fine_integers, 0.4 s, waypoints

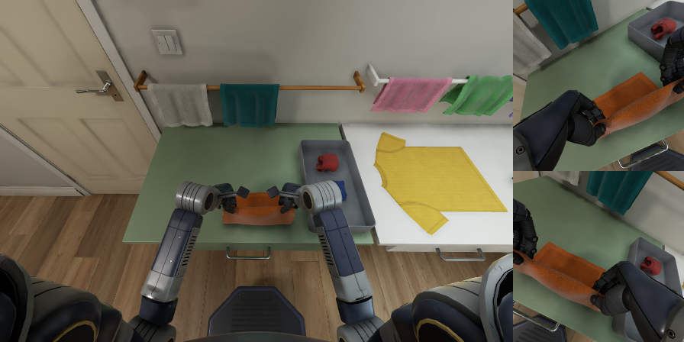R 401 -88 919, -19 21 -96, 98 0 -19, 1, tips 16 39 124, 22 55 126, 4 55 125, -12 59 120, -28 51 109. L 400 80 918, -19 -21 -96, -98 -1 19, 0, tips 15 -39 123, 22 -54 125, 4 -55 124, -12 -58 120, -27 -52 108. Base. Head 0 55. Camera 104 0 1559, 57 0 -82, 0 -100 0
40078,-8825,91906,-20399,-20007,-201,110,1602,3900,12401,2186,5524,12557,376,5497,12503,-1209,5866,12042,-2757,5079,10918,39971,8024,91788,20462,-19902,186,42,1529,-3938,12300,2207,-5447,12497,448,-5513,12429,-1207,-5763,12042,-2698,-5156,10842,0,0,0,-5,9607

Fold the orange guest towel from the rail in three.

42253,-8637,91229,-20097,-19712,419,0,1806,5994,11552,2036,4238,12049,438,5041,12263,-1209,5849,12035,-2751,5138,10915,42062,8212,91187,20317,-19443,-393,0,1717,-5851,11487,2052,-4319,12031,405,-5077,12238,-1208,-5746,12035,-2710,-5158,10841,3,-9,3,0,9607
